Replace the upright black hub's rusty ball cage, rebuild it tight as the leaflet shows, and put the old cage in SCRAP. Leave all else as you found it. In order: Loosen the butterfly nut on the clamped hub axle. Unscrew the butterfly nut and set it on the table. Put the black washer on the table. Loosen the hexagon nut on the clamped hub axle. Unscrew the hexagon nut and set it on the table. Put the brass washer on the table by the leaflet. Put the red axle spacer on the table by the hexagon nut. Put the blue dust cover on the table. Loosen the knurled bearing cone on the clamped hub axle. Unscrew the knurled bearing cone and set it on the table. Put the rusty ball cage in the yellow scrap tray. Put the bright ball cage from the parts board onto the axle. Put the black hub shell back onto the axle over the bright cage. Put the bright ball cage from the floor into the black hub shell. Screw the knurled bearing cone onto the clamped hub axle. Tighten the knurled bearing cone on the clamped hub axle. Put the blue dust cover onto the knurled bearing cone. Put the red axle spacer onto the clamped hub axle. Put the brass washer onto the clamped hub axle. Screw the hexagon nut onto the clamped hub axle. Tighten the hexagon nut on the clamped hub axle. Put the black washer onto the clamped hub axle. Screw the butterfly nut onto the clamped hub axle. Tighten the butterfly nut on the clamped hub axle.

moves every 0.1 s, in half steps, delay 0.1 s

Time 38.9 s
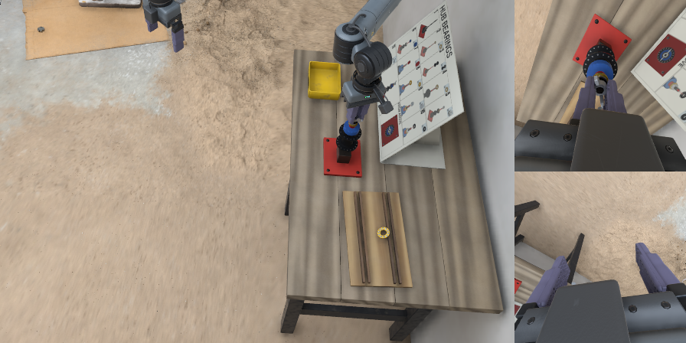C557 R450767521500600500428500570094e493713601 L578786474500600500595500530017e607728546

L500500500500502500540
hold
L500500500500500500500
hold
hold
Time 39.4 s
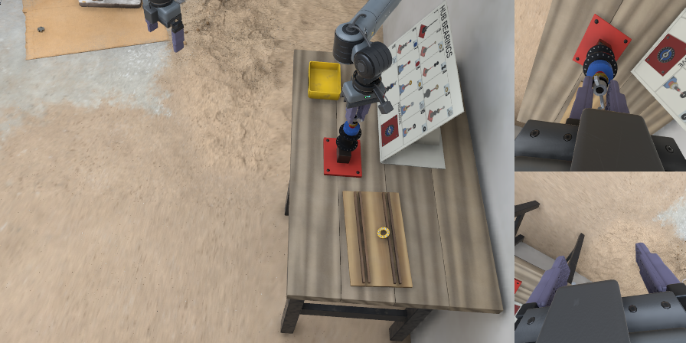C557 R450767521500600500428500570094e493713601 L578786474500600500596500530037e607728546

hold
hold
hold
L500500500500526500500
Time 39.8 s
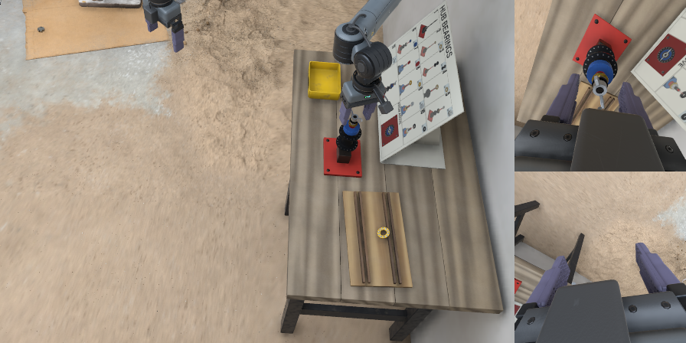C557 R450767521500600500428500570094e493713601 L578786474500600500596500530057e607728546

L500500500500570500500
L500500500500600500500
L500500500500608500500
L500500500500610500500
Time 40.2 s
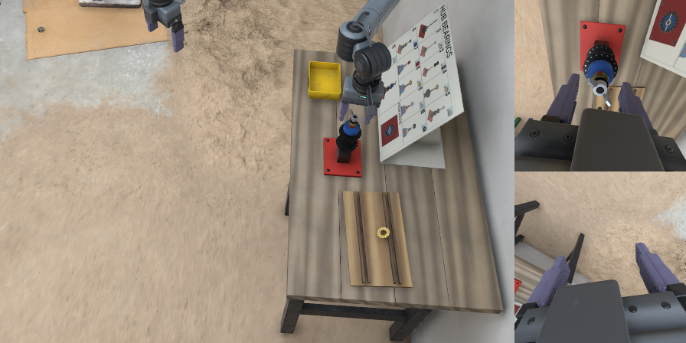C557 R450767521500600500428500570094e493713601 L577786473500600500597500475057e607728549

L500500500500610500500
L500500500499610501500
L501500501500610503500
L499500501500610500500
